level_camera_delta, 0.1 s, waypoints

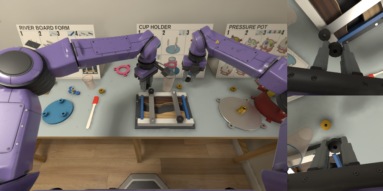R 229 444 464, 1 100 0, 99 -1 -13, 28. L 12 431 400, 0 100 0, -72 0 -69, 28. Base. Head 0 52. Camera 546, 0 78 62, 100 0 0

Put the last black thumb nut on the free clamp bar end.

R442498457500492501490 L507501436499467500472 B500500500 E505500
